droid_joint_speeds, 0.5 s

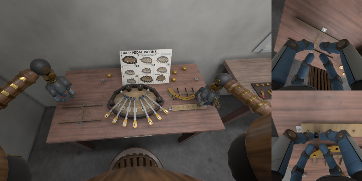R joints 92 63 -111 101 59 -77 -27, 499 -544 67, 0 0 -100, 71 71 0, 28, tips 0 -24 179, 24 0 179, 0 24 179, -24 0 179. L joints 80 65 -100 114 -117 92 18, 552 421 198, 0 0 -100, 96 -29 0, 27, tips 0 23 179, 23 0 179, 0 -23 178, -24 0 179. Torso joints 524. Base. Head -4 58. Camera 103 -6 934, 53 -4 -85, -8 -100 0

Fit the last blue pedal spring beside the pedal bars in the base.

[0.01, -0.01, 0.00, -0.02, 0.01, 0.01, -0.01, 0.85, 0.000, 0.000, 0.000, 0.000, 0.000, 0.000, 0.000, 0.000, 0.000, 0.000, 0.000, 0.000, 0.00, 0.00, 0.00, 0.00, 0.00, 0.00, 0.00, 0.86, 0.000, 0.000, 0.000, 0.000, 0.000, 0.000, 0.000, 0.000, 0.000, 0.000, 0.000, 0.000, 0.000, 0.000, 0.000, 0.000, 0.00, 0.00]
